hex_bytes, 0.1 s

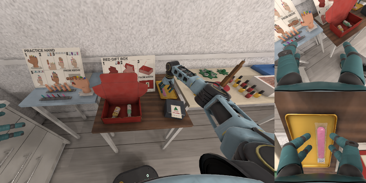R 234 540 543, 0 100 0, -100 0 -7, 47, tips 19 -32 131, 19 32 132, -19 32 131, -19 -32 131. L -459 304 156, 32 61 72, 86 14 -50, 112, tips 19 66 131, 19 -66 131, -19 -66 131, -19 66 131. Base. Head -15 46. Camera 585, 0 72 70, 100 0 0

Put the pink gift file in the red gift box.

806804838800800800920800800800800800800800800800800800800800800800800800800000800800800800800800800800800800800800800800800800800
